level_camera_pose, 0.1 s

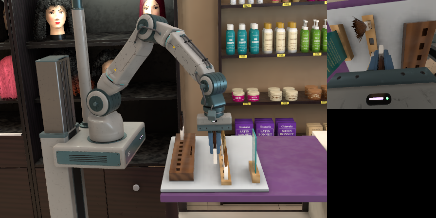R 147 532 1354, 1 100 -1, -100 1 9, 11. Base. Camera 632, -1 27 96, 100 5 0
R537633589501600499400501509011 B500500500

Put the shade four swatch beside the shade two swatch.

R529632598501600499400501509000
